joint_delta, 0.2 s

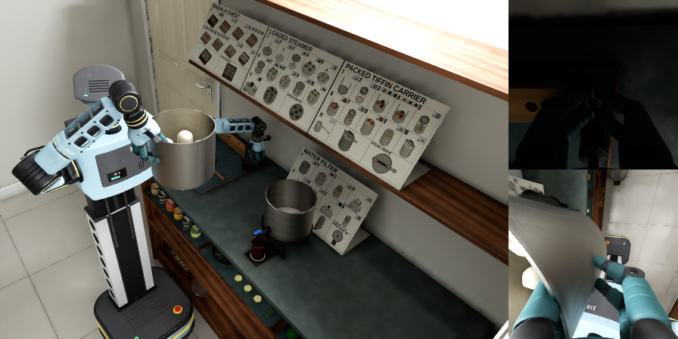R joints 128 19 -72 77 -51 107 -14, 364 -6 605, 0 28 -96, 1 -96 -28, 0, tips 18 -7 129, 19 7 131, -19 8 131, -19 -5 130. L joints -41 46 64 50 -122 79 -78, 31 743 31, 0 0 -100, 100 -8 0, 0, tips 18 7 130, 19 -8 131, -19 -7 131, -19 7 130. Torso joints 815. Base. Camera 1236 -461 1317, -56 55 -62, 68 73 5

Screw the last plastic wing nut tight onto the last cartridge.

R496512508507504487502500t500525483i500459465m500459466r500538465 L496498504506501503502500t500486493i500523487m500523487r500479487 B500500500
